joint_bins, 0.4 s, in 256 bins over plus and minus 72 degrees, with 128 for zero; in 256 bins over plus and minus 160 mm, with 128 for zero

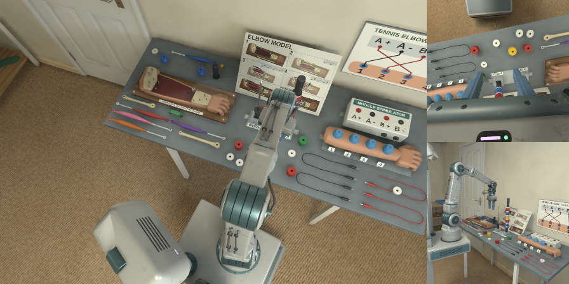R joints -18 5 -10 109 1 67 6, 459 59 322, 0 0 -100, -1 100 0, 55. Torso joints 506. Base. Camera 1 -33 1324, 31 25 -92, 47 -88 -8

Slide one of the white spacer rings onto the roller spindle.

140 139 123 122 127 132 92 120 128 128 128 128
